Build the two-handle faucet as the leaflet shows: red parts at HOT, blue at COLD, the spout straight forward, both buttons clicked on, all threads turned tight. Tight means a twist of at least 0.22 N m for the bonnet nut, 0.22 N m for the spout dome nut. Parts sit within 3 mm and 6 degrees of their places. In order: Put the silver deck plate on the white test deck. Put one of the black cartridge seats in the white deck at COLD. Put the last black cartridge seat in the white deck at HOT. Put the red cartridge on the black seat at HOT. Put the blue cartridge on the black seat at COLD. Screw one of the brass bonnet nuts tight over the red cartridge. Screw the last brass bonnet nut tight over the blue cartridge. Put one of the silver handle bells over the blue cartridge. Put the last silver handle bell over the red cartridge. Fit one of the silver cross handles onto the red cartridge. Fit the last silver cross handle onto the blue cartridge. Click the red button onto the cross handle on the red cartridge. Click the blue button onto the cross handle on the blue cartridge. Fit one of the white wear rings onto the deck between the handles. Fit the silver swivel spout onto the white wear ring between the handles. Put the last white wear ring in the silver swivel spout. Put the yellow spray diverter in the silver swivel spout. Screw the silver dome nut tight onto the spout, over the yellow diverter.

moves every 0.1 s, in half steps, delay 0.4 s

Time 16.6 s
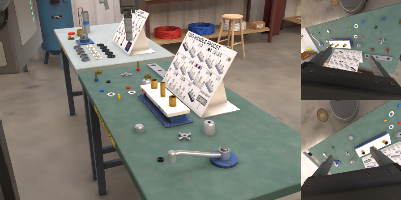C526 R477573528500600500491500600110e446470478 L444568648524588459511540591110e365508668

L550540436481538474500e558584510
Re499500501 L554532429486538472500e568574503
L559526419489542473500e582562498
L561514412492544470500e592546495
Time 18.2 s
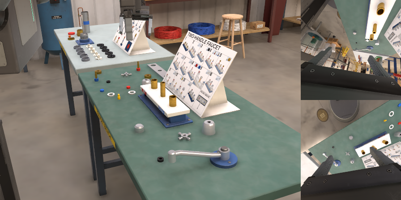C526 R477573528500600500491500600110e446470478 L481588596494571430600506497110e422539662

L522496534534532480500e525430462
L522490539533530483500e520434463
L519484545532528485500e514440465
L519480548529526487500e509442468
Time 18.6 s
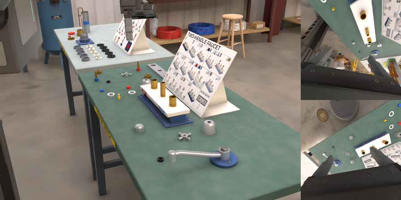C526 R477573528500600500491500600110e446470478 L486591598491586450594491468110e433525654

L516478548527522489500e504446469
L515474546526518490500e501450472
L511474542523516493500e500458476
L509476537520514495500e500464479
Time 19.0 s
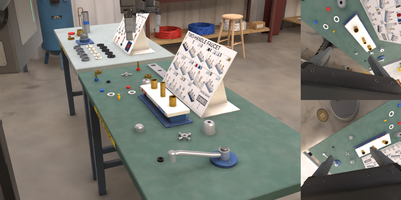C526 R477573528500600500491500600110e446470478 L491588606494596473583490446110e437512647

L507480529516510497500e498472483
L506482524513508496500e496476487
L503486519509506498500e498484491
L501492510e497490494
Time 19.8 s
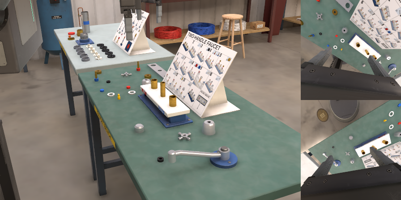C526 R477573528500600500491500600110e446470478 L495580621500600499571500429110e437496638

B503500503
B513500510
B527500520
L507504505 B540501530
B549502538
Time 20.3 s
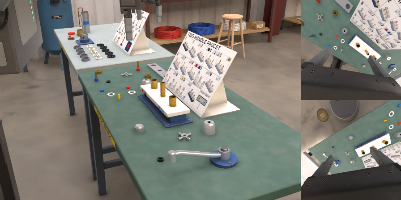C526 R477573528500600500491500600110e446470478 L495580621500600500571500430110e437496638

R512506508 B556502543
B558502543
B557502543
B551502539
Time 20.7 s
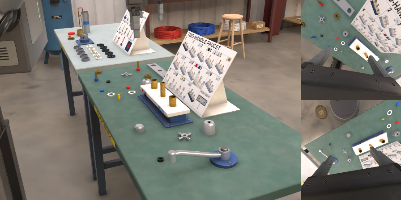C526 R485572534501600500485500599110e458470484 L498579629501600500575499434110e440496643

B543502533
B531501523
B517501511
R493496493 L495494494
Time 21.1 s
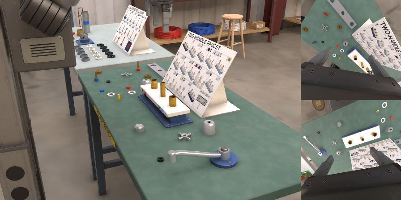C526 R505574553500600500474500597110e485470500 L507580647500600500582500443110e446496655

R491494490
L492494491
hold
hold
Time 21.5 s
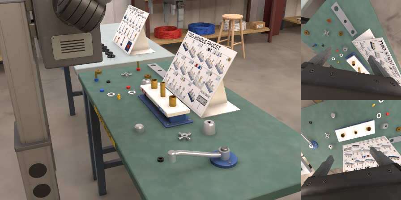C526 R519574568500600499466500594110e500471511 L512581663500600499587500450110e449496663

hold
hold
hold
hold
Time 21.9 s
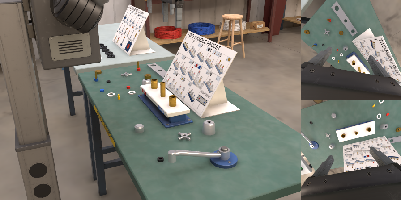C526 R517573566500600500466500594110e500470511 L510579661501600500587499450110e450496663

hold
R498516483500518500460 L500520508500516500466 B500500500
R496534466500540500460e538514474 L502546520501536501500
R493554444501566501460e563526459 L500576530501560501500e510548520
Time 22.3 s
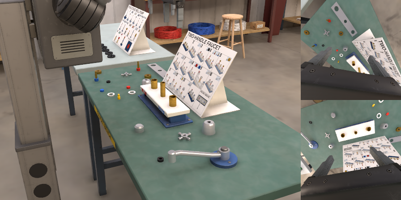C526 R518573567500600500466500594110e500470511 L511580662500600499587500450110e450496663

R490570423501588501460 L500596535500580500500e510574532
R487580412500600500460 L497608541500590500500e508586533
R483582410500604500467e569552457 L496612544500594500500e507590529
R480582410500604500500e574564454 L495614545501596499500e506592524
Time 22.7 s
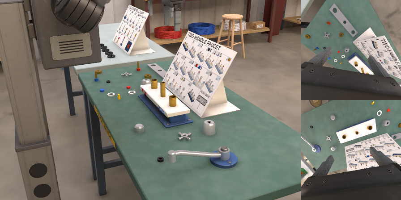C526 R517576563500600500479500598104e503472508 L510584664500600500580500440106e450498664

R482582408499604501500e570570458 L496616547500596497500e506592519
R485584406499606501500e570582455 L498616545500596497500e509590510
R486584407500606500500e572600448 L498614545501596499500e513586502
R483584407500606500500e564606445 L498616545501596499500e519584494
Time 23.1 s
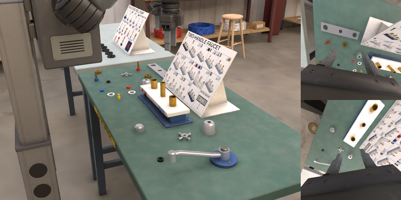C526 R514593546500600501548499588049e518480498 L510606672499600500528500404076e453515670

R483584407500606500500e555610442 L498614542500596500500e522584486
R485582409499604501500e547620430 L497604538501588499500
R483582407499604501500e538626420 L498594534500578497500
R483584407500606500500e523630415 L500572521500554497500
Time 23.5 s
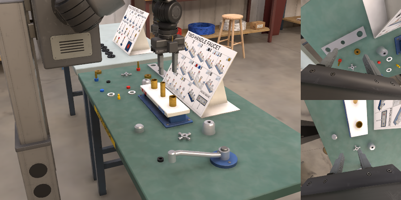C526 R510611526500600501596500529042e534498488 L509631682499600500459500409076e455534672

R483584407499606499500e511632401 L501548510501530499500
R482582408500604500500e490626385 L501520501501512499500
R482584408500604500500e474616373 L500506500
R486580416500598500500e458598373
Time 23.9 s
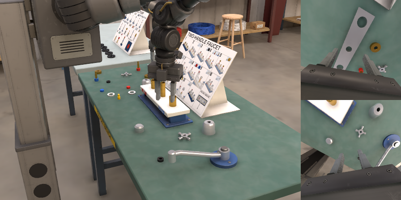C526 R507629507499600501589501454042e544524473 L509654690500600500412500453076e461550668

R487572429500586500500e453574391
R492558453499558499500e465550429
R497542476499532499500
R500520494500512500500
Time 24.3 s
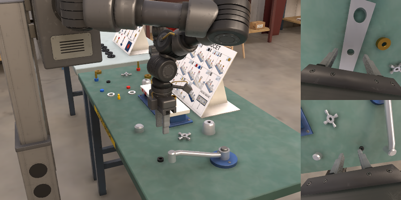C526 R503647487500600501530501405042e542550448 L509661692500600500406500465076e463555665

R500506500
hold
hold
L500510500
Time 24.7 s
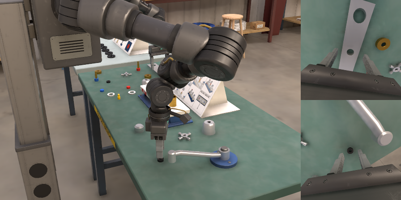C526 R501660476500600500484500401042e535563432 L509660691500600500406501465076e463555666

L501524501
L500528500
L500522500
L500512500
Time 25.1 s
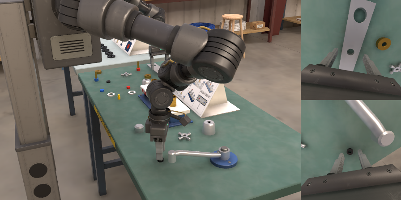C526 R501661476500600500483500401042e534563431 L509661692500600500406500465076e463555666

hold
hold
L500498500500500500460
L501500501500500500460
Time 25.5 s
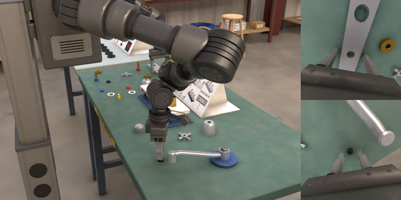C526 R501661476500600500483500401042e534563431 L509665692500600500406500465076e464560663

L500500500500500500460
L500502500500500500460
L500500500500500500460
L500500500500500500490
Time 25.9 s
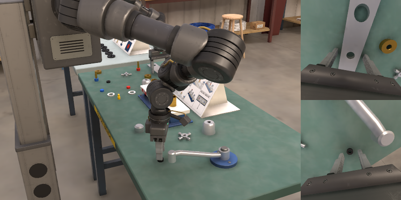C526 R501661476500600500483500401042e534563431 L509666692500600500406500465076e464560663

L500500500500500500490
L500500500500500500490
hold
hold
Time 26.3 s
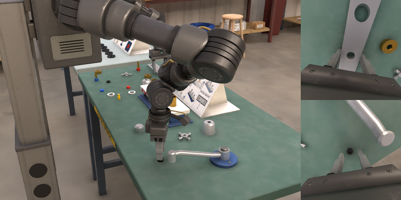C526 R501661476500600500483500401042e534563431 L509666692500600500406500465055e464560663

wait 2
L493478495
L484454488
L467432476
L451420461
L446416455499500501500
L443416452
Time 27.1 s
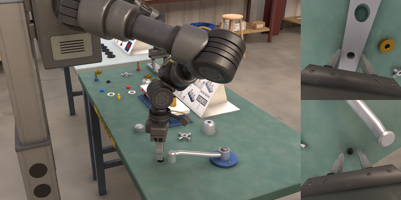C526 R501661476500600500483500401042e534563431 L508663691500600501406500465055e463559664

L449424441
L460432426
L473444414
L485454403
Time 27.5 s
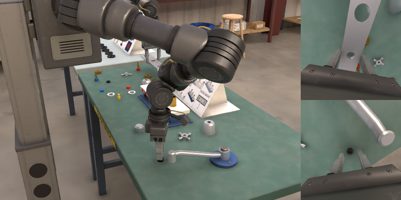C526 R501661476500600500483500401042e534563431 L500649685501600501406501465055e450543675

L497466395
L505476390
L513484389e557486473
L515490392e567488466
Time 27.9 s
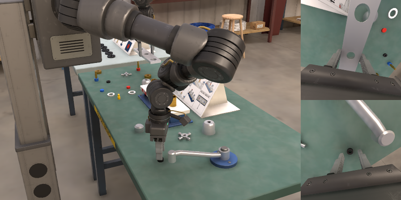C526 R501661476500600500483500401042e534563431 L490633667501600501406501465055e439533680

L518494392e573494461
L522496391e577498454
L524500392e582502442
L526500395
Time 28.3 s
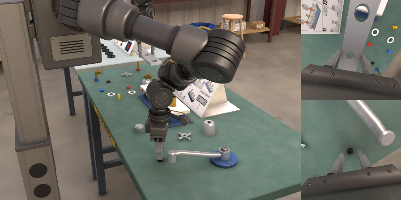C526 R501661476500600500483500401042e534563431 L491629644500600501406500465055e447530676

L528502391
L527502392
L527502392
L527502392
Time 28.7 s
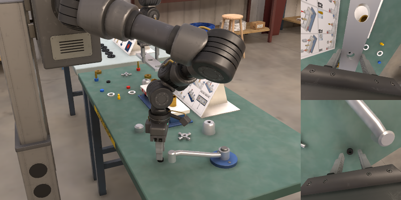C526 R501661476500600500483500401042e534563431 L496628622500600501406500465055e463529666

L525502394e562504411
L525502399e554506411
L523506412e544508420
L517512433
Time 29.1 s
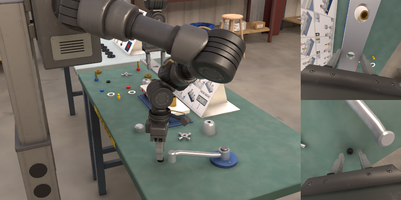C526 R501661476500600500483500401042e534563431 L502629598500600500406500465055e480531650

L509518462
L502520485
L500512497
L500504500
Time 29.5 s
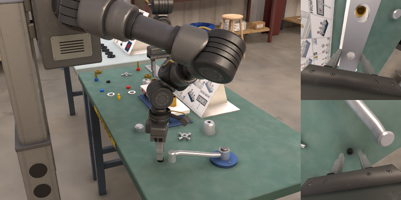C526 R501661476500600500483500401042e534563431 L507630578500600501406500465055e491533631

hold
hold
L499500501
L500502503
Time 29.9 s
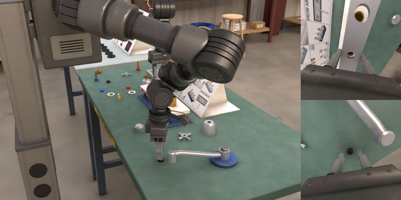C526 R501661476500600500483500401042e534563431 L508634575500600500406500465055e494536626

L500502503
L500502503
hold
L500502500
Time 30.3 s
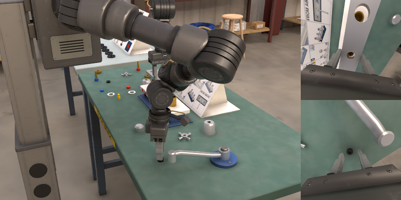C526 R501661476500600500483500401042e534563431 L508634575500600500406500465055e494536626

L500506500
L499510499
hold
L500500500
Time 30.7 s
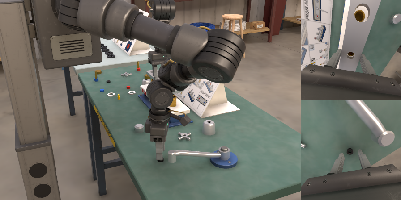C526 R501661476500600500483500401042e534563431 L508634575500600500406500465055e494537627

hold
hold
L500508500
L500518500
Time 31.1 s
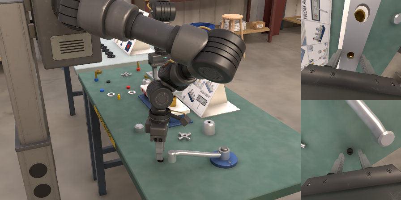C526 R501661476500600500483500401042e534563431 L508636575500600500406500465055e494538626

L499520501
L499518501
L500516500
L500514500
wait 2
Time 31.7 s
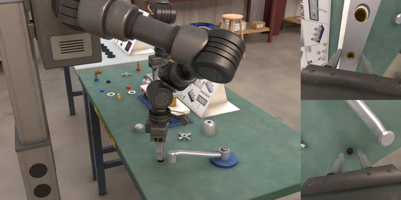C526 R501661476500600500483500401042e534563431 L508639575500600500406500465055e494540626

hold
R498512504 L500516500
R498522507 L500532500
R500526506 L500538500
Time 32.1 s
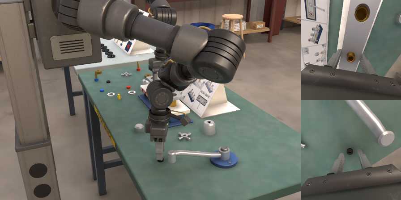C526 R501661476500600500483500401042e534563431 L508642575500600500406500465055e494542626

R501520501500500500460 L500534500
R499512499500500500460 L499524499
R499504499500500500460 L500512500
R499500499500500500467
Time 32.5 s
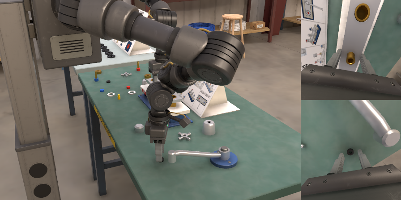C526 R501663477500600500483500401042e534565432 L508645575500600500406500465055e494545625

hold
hold
hold
hold
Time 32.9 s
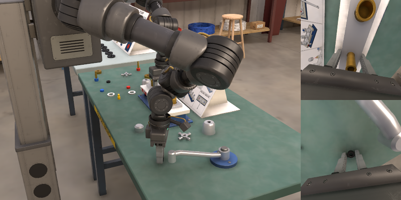C526 R501666477500600500483500401021e533567431 L508651575500600500406500465055e494549625

L500500500500500500510
L499500499500500500508
hold
hold
R501490507500498500500 L499488501
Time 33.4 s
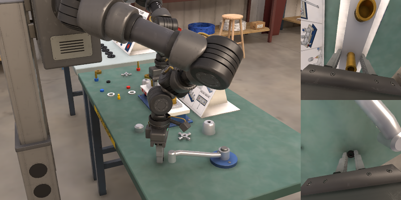C526 R501666477500600500483500401021e533567431 L508651575500600500406500465055e494549625

R503472519500496500500 L499468501
R509458546500490500500 L501448501
R516452580500484500500 L501436501
R522450604499478501500 L497434506
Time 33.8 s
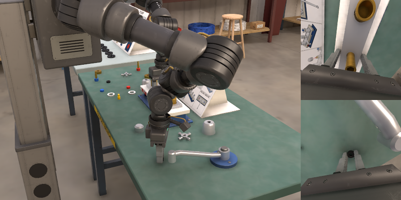C526 R501666477500600500483500401021e533567431 L508651575500600500406500465063e494550625

R524450619497476500500e538452641 L489438515500498500500
R524452622499476499500e524448637 L471454534500486500478
R522452620500476500500 L446476562500470500500e467474565
R524450622500474500500 L428496584500456500500
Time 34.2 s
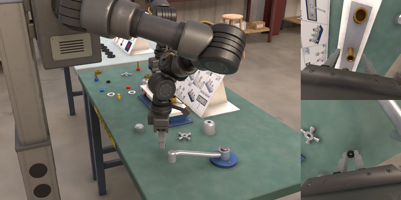C526 R504657489500600501492501400021e539563443 L508639575500600500406500465063e494542626

R524452622500476500500 L422510595500450500500
R525454623501476499500 L417522599499448501500
R525460620501476499500 L419528598499448501500
R522470607500478500500 L420532597501448501500
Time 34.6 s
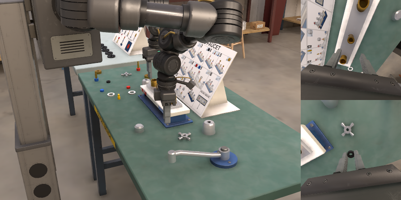C526 R509647515500600500511500401021e544552471 L500631585501600500412501452049e490534635

R517486587501482501500 L420534594501448501500e404528584
R510502559503488500500e486496545 L420536594501446501500e393524581
R506516527 L420536594500448500500e376524577
R502516509 L420536594500448500500e366520567
